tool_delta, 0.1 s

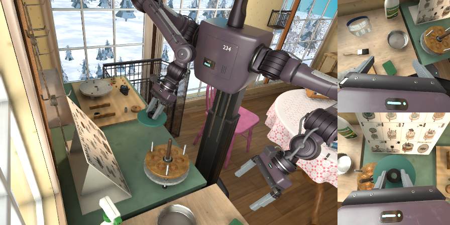R -7 583 816, -41 87 -28, -58 -1 82, 39. L 303 577 456, -56 83 -8, -13 0 99, 110. Base. Camera 836, 6 57 82, 99 -11 0

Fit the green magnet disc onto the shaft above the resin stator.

R500444491526500456461 L500500500500500500500 B500500500
